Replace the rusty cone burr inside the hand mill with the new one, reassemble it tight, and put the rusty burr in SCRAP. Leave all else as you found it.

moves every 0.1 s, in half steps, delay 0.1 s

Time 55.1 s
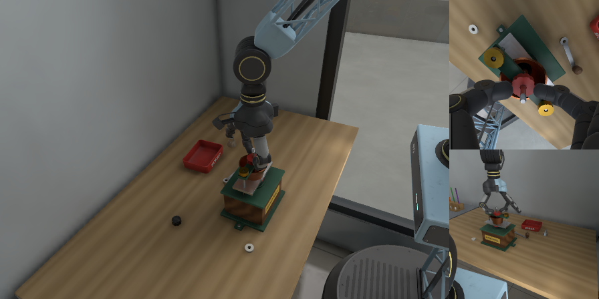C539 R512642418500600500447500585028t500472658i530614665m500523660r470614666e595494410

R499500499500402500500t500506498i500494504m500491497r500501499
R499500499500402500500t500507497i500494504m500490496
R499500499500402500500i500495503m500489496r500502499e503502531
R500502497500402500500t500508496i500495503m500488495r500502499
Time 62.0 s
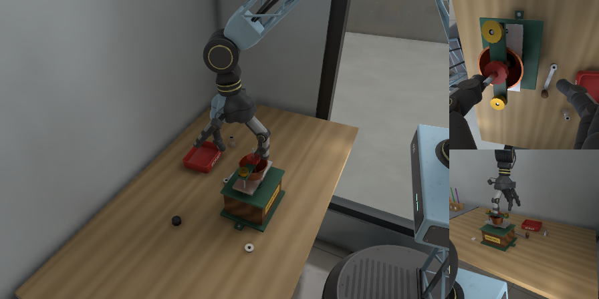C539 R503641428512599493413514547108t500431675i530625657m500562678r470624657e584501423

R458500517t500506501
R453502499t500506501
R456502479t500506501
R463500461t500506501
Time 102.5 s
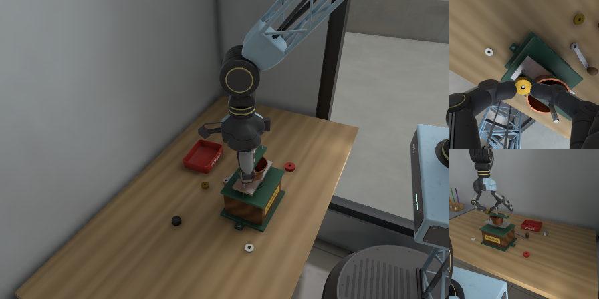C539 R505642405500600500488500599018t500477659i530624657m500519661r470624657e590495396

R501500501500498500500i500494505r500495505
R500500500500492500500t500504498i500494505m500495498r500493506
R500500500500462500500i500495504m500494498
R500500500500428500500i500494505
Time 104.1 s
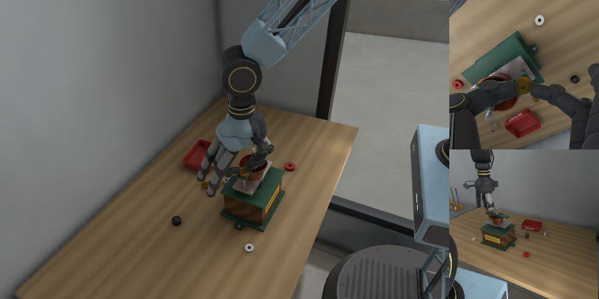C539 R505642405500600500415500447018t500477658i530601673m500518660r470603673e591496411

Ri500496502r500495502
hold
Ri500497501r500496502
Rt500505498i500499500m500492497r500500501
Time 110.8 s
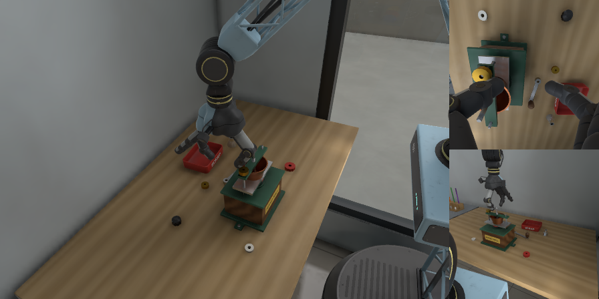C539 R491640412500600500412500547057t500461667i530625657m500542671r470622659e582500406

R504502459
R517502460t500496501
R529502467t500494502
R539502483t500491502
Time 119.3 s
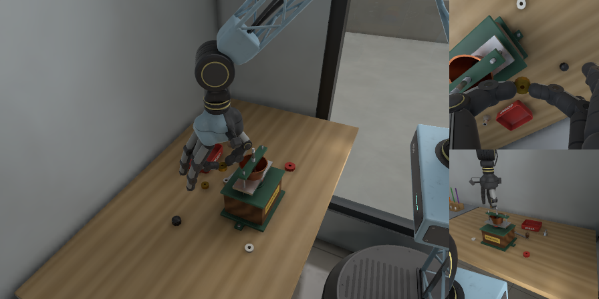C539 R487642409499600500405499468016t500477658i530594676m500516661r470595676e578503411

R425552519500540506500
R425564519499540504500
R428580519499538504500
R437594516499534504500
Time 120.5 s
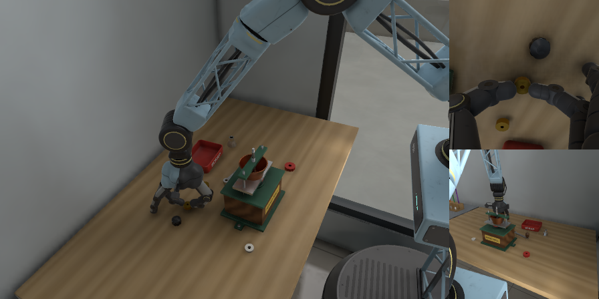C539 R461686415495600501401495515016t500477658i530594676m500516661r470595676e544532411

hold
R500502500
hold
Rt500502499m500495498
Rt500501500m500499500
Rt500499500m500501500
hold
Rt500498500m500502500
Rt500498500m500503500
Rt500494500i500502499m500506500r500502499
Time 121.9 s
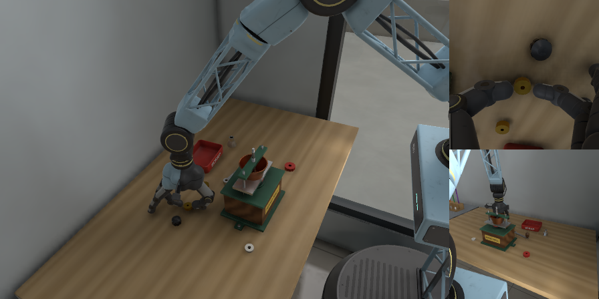C539 R461685415494600501401494515028t500473658i530610668m500524661r470609669e546531410

R516400501500502500500t500501500i500510492m500500499r500512490
R527390501499506499500i500506494r500508493
R540390502500508497500r500505496
R551396502500510497500i500503497
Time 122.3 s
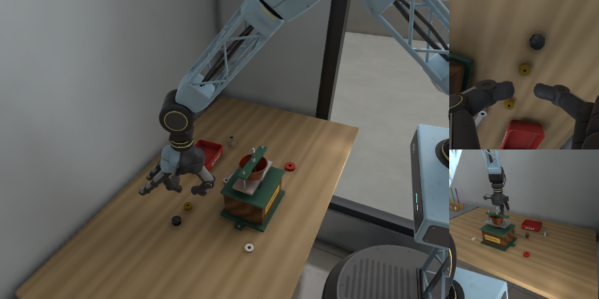C539 R465665416494600501402494518026t500474658i530620661m500524660r470623658e558518409

R565402502499514496500i500503497
R578412503499516496500i500503497
R588422505499518496500i500506495
R596430505499520496500
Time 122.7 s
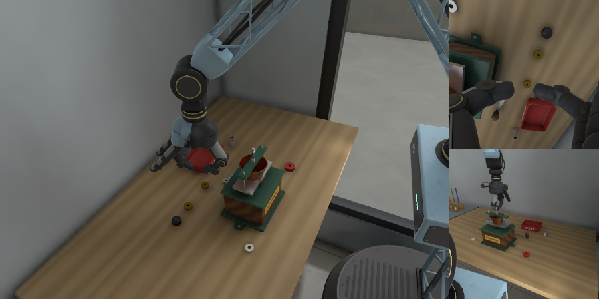C539 R479646416495600501404495527026t500474658i530618663m500524660r470625657e575504407

R600436506499520496500i500508493
R602440507499520493500i500503497
R602442504499520493500
R592464503500520494500
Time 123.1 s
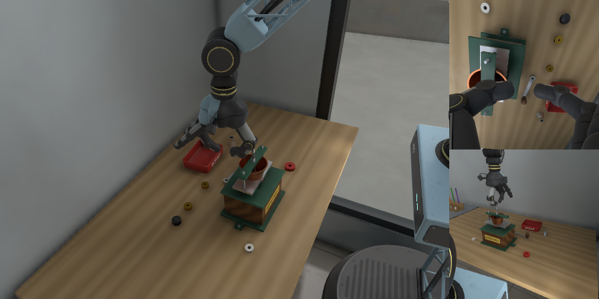C539 R498633417498600500408498540026t500474658i530624657m500524660r470625657e595494405

R574504502499516496500
R545546502499510496500
R520572503
R506570500
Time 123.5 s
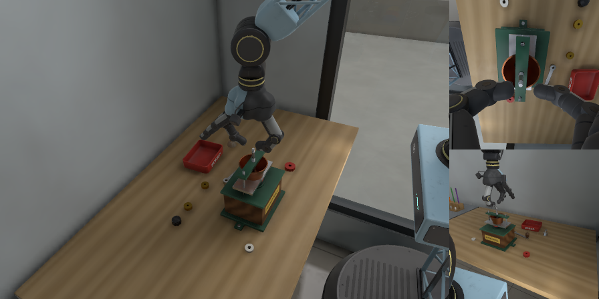C539 R511636417499600500413500549026t500474658i530624657m500524660r470625657e598492405

R500554500
R500532500
R500514500
hold
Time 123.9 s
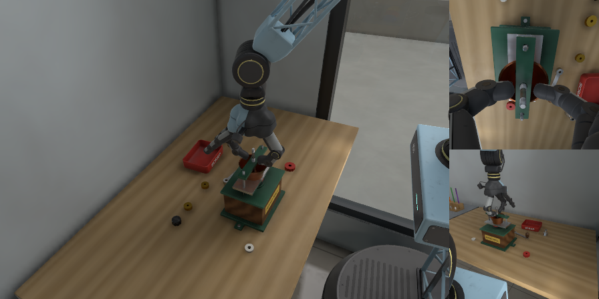C539 R512645418500600500413500549026t500474658i530624657m500524660r470625657e593495406

R500500500
hold
Rt500502500m500499500
Rt500505500m500495500
hold
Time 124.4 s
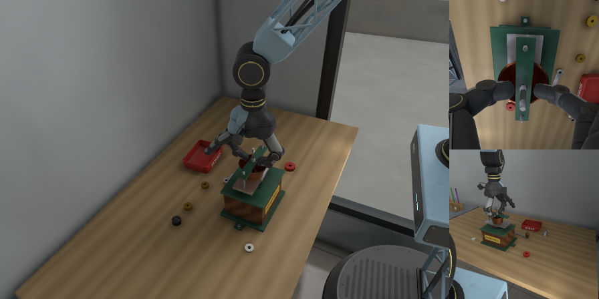C539 R512646417500600500413500549024t500476658i530624657m500522660r470625657e593495406

Rt500504500m500495500
Rt500503500m500495500
Rt500499500m500495500
Rt500500499i500499501m500498499r500499501
Rt500502498i500495505m500496497r500494505
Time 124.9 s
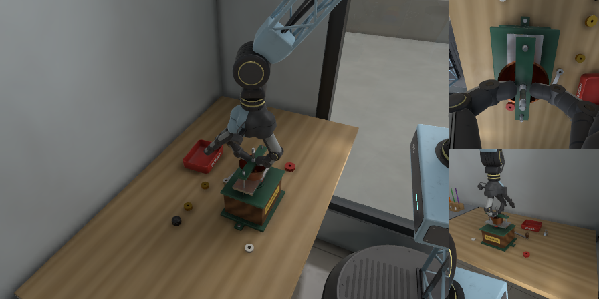C539 R512645417500600500413500549017t500477658i530624657m500517660r470624657e593495406

R500500500t500504497i500493506m500494496r500493506
R500490500i500493506r500492506
R500478500t500505498i500492506m500493497r500492506
R500470500i500492506r500492506
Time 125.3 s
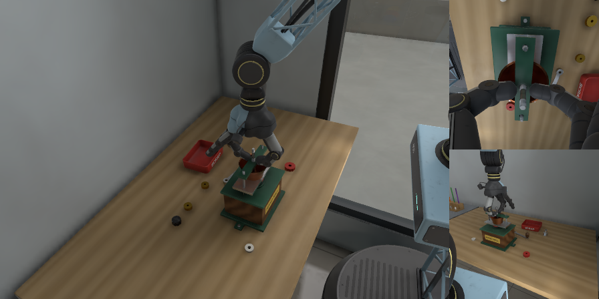C539 R512644417500600500413500549017t500478658i530617664m500517660r470616664e594494406

R500466500t500506498i500492506r500492505
R500464500i500492505r500492505
R500464500i500493505r500492505
R500464500i500495503m500492496r500492505
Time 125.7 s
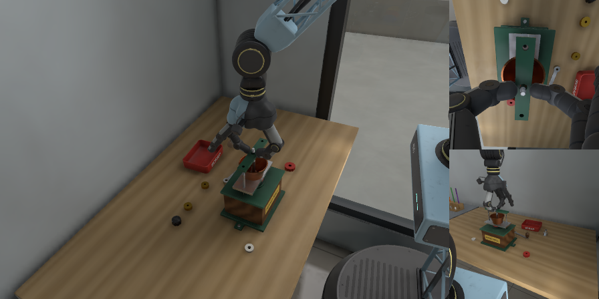C539 R512637417500600500413500549016t500478658i530607671m500518660r470606671e598492405

R500464500i500496502r500492505
R500456497i500500499r500494503
R497448492t500505497i500498501
R483448466501500501500i500496502
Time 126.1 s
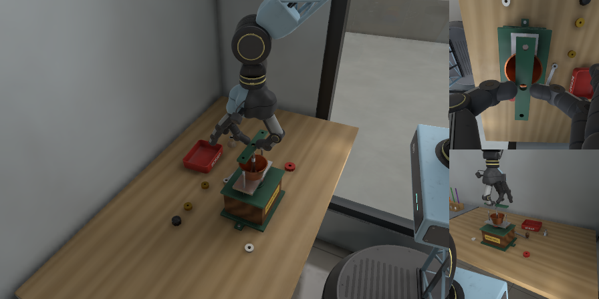C539 R511628417500600500413500549016t500478658i530604672m500518660r470598675e604490404

R468462435503498503500i500494503r500497501
R457496413504498504500
R454532407503500506500i500496501
R455558409503500506500i500496501
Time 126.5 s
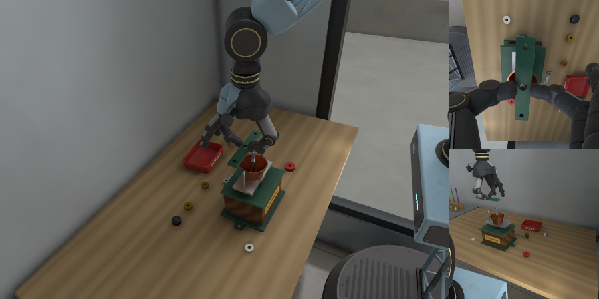C539 R504626402497600502412496548016t500478658i530598675m500518660r470595676e601491400

R457568410501500507500
R461574414501500507500
R462580421501500507500
R467588431503500506500
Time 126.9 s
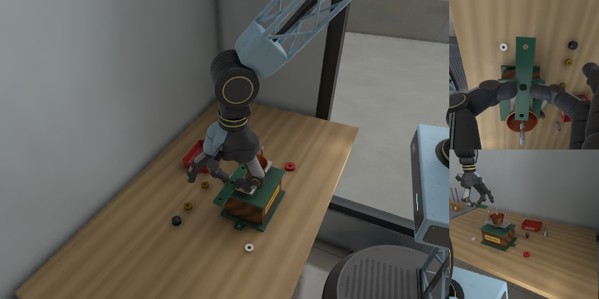C539 R494643383493600504413492548016t500478658i530595676m500518660r470595676e587497394

R471596438
R475604448501500504500
R478610459500500506500
R486612469
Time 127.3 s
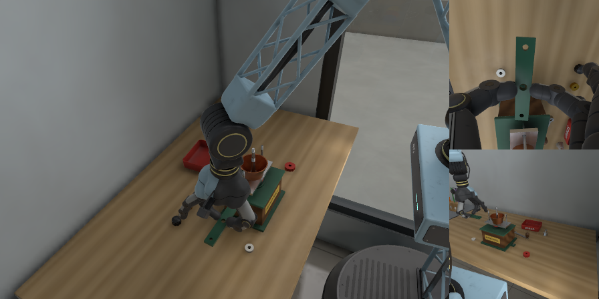C539 R490661374491599506413490548016t500478658i530595676m500518660r470595676e572507385

R490612479
R494606489
R497594497
R500566500
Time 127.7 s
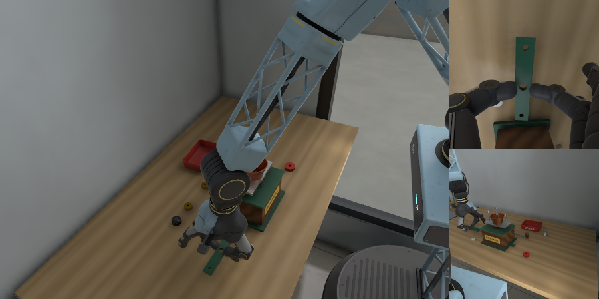C539 R488682370491599506413489548016t500478658i530595676m500518660r470595676e559518380

R501538501
R500514500
R501504501
hold
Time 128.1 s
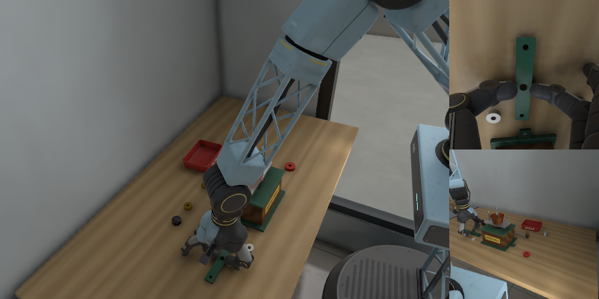C539 R488687370490599505413489548016t500479658i530595676m500518660r470595676e556521379

hold
R501500501501498501500t500502499m500496498
Rt500500501m500499500
Rt500499500m500501500
hold
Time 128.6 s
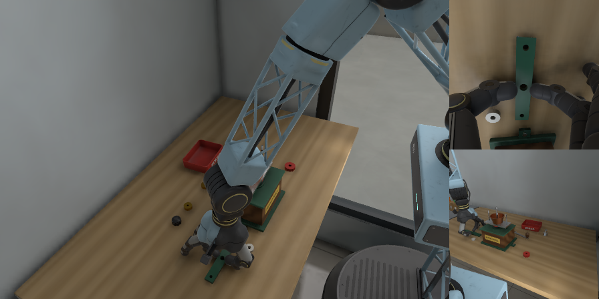C539 R488687371490599506413488547017t500478658i530595676m500518660r470595676e556521378

Rt500498500m500502500
Rt500498500i500502499m500502500r500502499
Rt500496500i500514493m500504500r500515492
R500496500t500497500i500517491m500504500r500517491
R500474500i500520488r500516490
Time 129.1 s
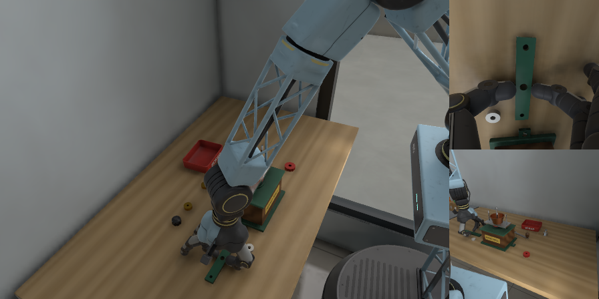C539 R488687371490599506413488547023t500475658i530602672m500521660r470603672e557521378

R501444504i500517488r500516489
R507414515499502499500i500512491r500513490
R516400530i500507494
R523398548499500496500i500504497r500503497
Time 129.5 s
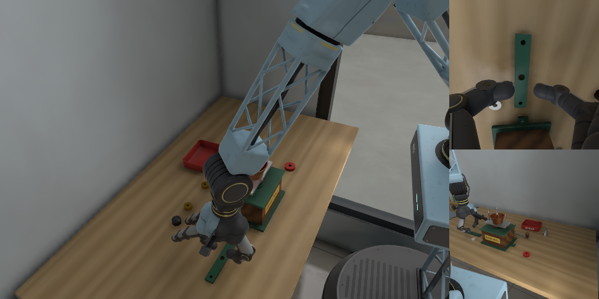C539 R489672373490599505413488548026t500474658i530622659m500524660r470622660e566512383

R532404562497498494500r500504496e569444564
R535414576497500494500e566450567
R539420583497500494500
R541422582499500493500
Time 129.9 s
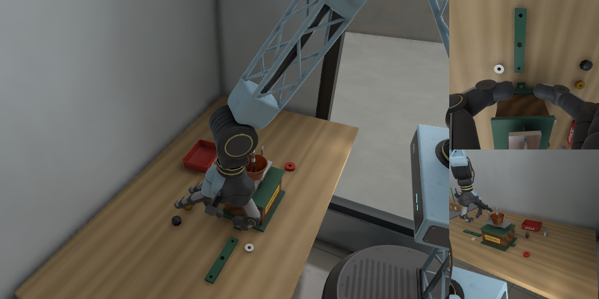C539 R496654387492600503413492548026t500474658i530625657m500524660r470621660e580501395

R541424582499500493500
R539424583499500493500
R539424583499500493500
R541422582497500492500
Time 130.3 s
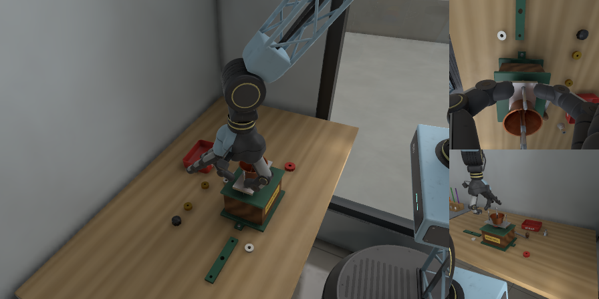C539 R505639403496600502412495548027t500474658i530625657m500524660r470621660e594494402

R539426577
R532440565497500494500
R523456548
R513478527
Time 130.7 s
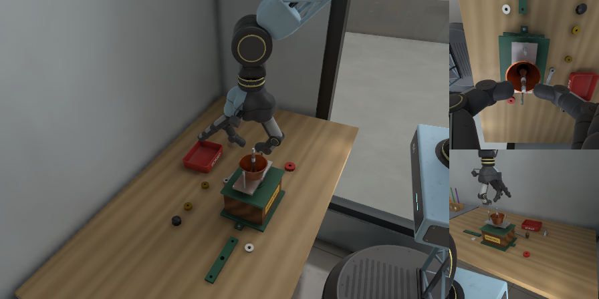C539 R511626416499600500412499548027t500474658i530625657m500524660r470621660e605490405

R504490510
hold
R497500500
hold
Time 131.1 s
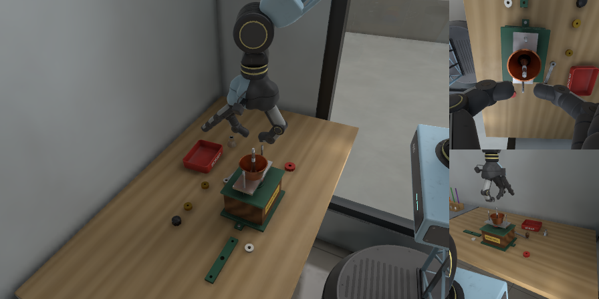C539 R512625417500600500412500548027t500474658i530625657m500524660r470621660e606490406

hold
hold
Rt500493508i500495504m500508507r500500499
Rt500475518i500485512m500528518r500490508
Rt500450520i500475517m500551519r500482513
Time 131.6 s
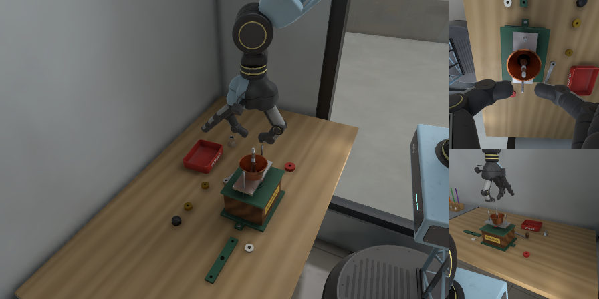C539 R512625417500600500412500548044t500466666i530619662m500533669r470617664e606490406

Rt500447512i500472516m500556509r500476514
Rt500461502i500479510r500481509
Rt500475496m500519497
hold
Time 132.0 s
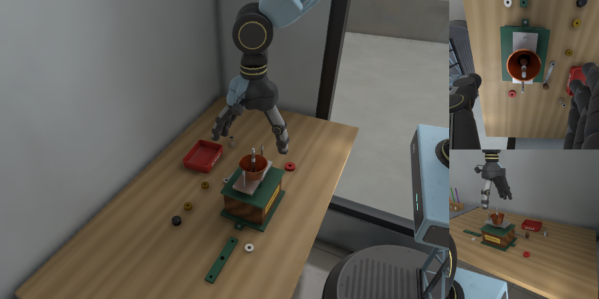C539 R512625417500600500412500548151t500414678i530592677m500588679r470591679e606490406

Ri500499501r500500499
R500504500t500500499i500497501m500498500r500498500
R499518501t500505499i500493500m500494500r500494500
R499538501t500508500i500490500m500491500r500491500
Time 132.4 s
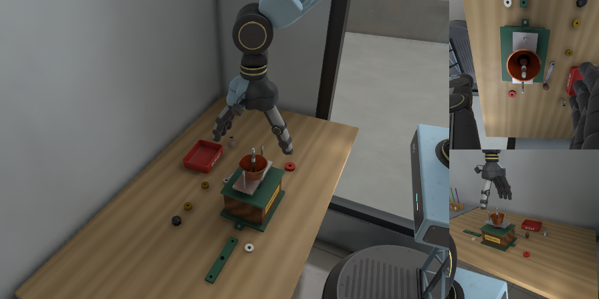C539 R512628417500600500412500548151t500412676i530585678m500586679r470586678e605490406

R499558501t500509500i500490500m500490500r500490500
R501570501t500510500i500490500m500490500r500490500
R501574501t500509500i500490500m500490500r500490500
R500570500t500507500i500489500m500490500r500490500
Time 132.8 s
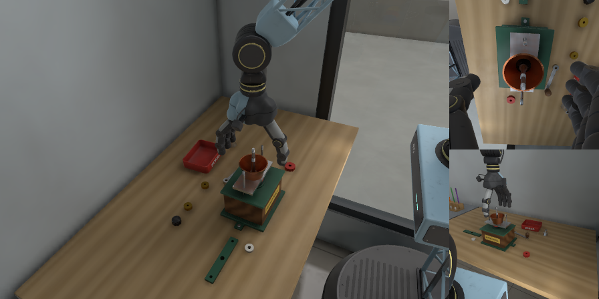C539 R512640418500600500412500548130t500421677i530574678m500574679r470575678e597493407

R500556500500500500500t500506500i500489500m500490500r500490500
R500538500t500506499i500489500m500489500r500489500
R501518501t500507499i500489500m500489500r500489500
Rt500508499i500495500m500491500r500496500
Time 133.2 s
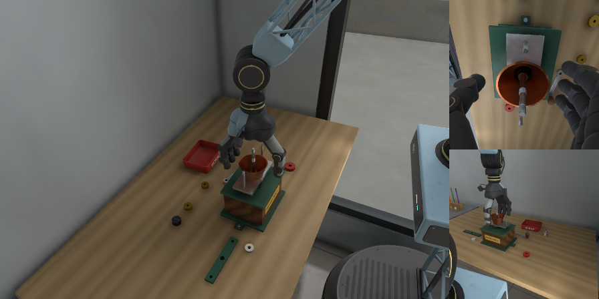C539 R512648418500600500412500548107t500430676i530559678m500560678r470561678e591495408

Rt500509500i500495500m500496500r500496500
Rt500510500m500497500r500496500
Rt500499500i500499500m500499500r500499500
Rt500502500i500497500m500496500r500497500
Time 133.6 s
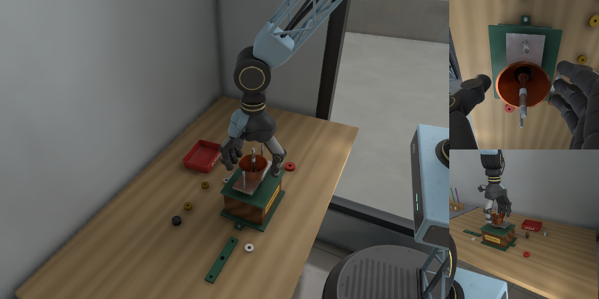C539 R512648418500600500412500548096t500436676i530556678m500555678r470557678e591495408

Ri500499500m500499500
Rt500505500
Rt500504500i500499500m500499500
Rr500499500
Rt500505500i500495500m500496500r500495500
Rt500505500m500496500
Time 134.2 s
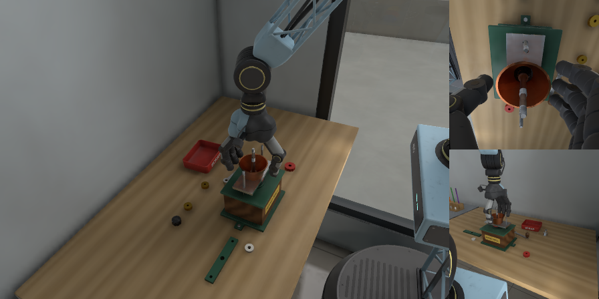C539 R512648418500600500412500548092t500440676i530555678m500555678r470556678e591495408

Rt500505500i500495500m500495500r500495500
Ri500495500m500495500r500495500
Rt500504500i500495500m500495500r500495500
Rt500504500i500495500m500495500r500495500
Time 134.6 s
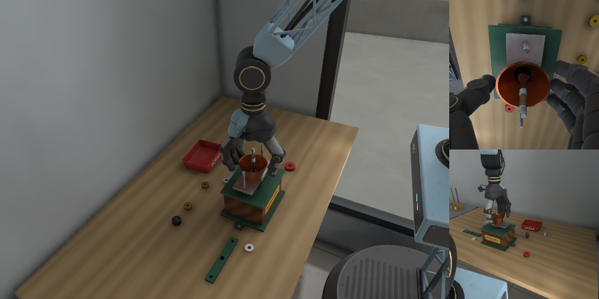C539 R512648418500600500412500548081t500445676i530549678m500549678r470550678e591495408

Rt500504500i500495500m500495500r500495500
Rt500505500i500495500m500495500r500495500
Rt500505500i500495500m500495500r500495500
Rt500505500i500495500m500495500r500495500
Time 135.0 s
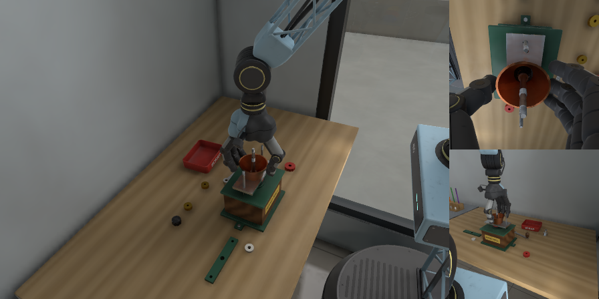C539 R512648418500600500412500548071t500449676i530543678m500544679r470544678e591495408

Rt500499500i500495500m500500499r500495500
Ri500495500r500495500
Ri500495500r500495500
Ri500495500r500495500
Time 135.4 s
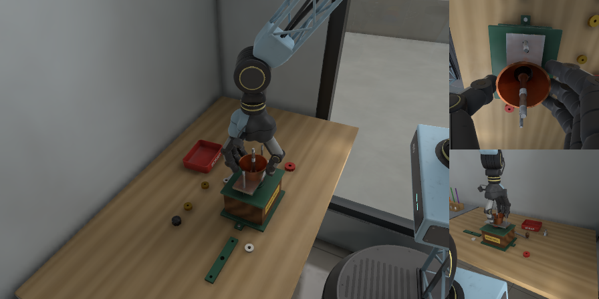C539 R512648418500600500412500548072t500449676i530538678m500544678r470538678e591495408

Ri500494500r500494500
Ri500494500r500494500
Ri500494500r500494500
Ri500499500r500494500
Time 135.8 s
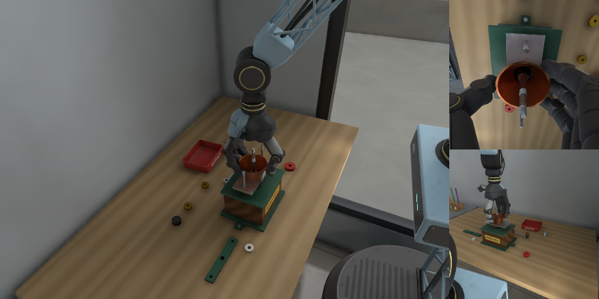C539 R512648418500600500412500548072t500449676i530532678m500544678r470532678e591495408

Rr500494500
Ri500498499r500499499
Rt500503499i500497499r500500499
hold
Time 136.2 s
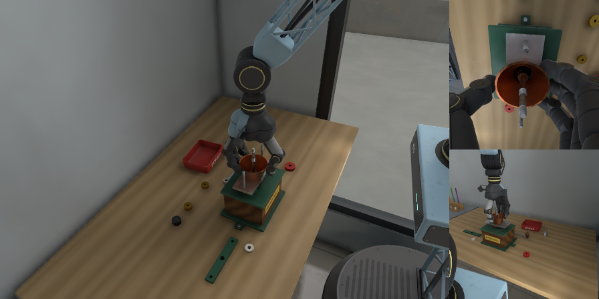C539 R512648418500600500412500548072t500448676i530531678m500544678r470529678e591495408

R500494500
R500476500r500499500
R500454500
R500440500
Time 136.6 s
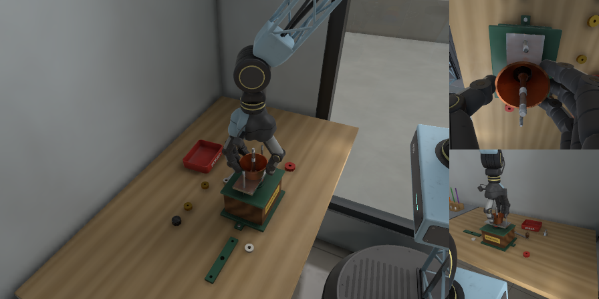C539 R512645418500600500412500548071t500449675i530531678m500544678r470529678e594494408

R500436500
R500436500
R500436500
R500436500
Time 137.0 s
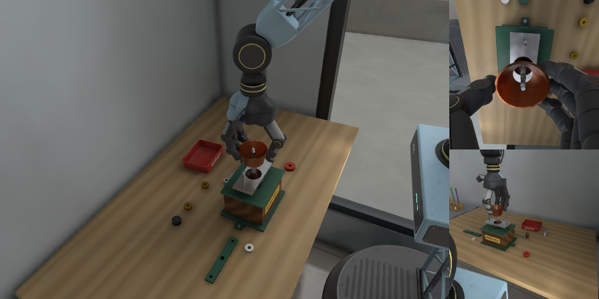C539 R512633418500600500412500548071t500449675i530531678m500544678r470529678e602491406

R499436499
R493430496
R481434487
R454472469
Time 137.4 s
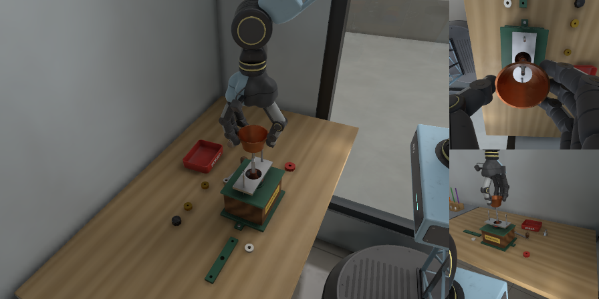C539 R511619417499600500412500548071t500449675i530531678m500544678r470529678e609489405

R429516453
R416552446
R420568447
R430576451
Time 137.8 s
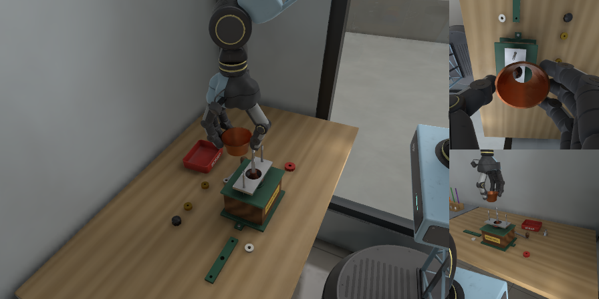C539 R497623408501600500412500548071t500449675i530531678m500544678r470529678e593494404

R434584453
R440592458
R449598464
R457604472
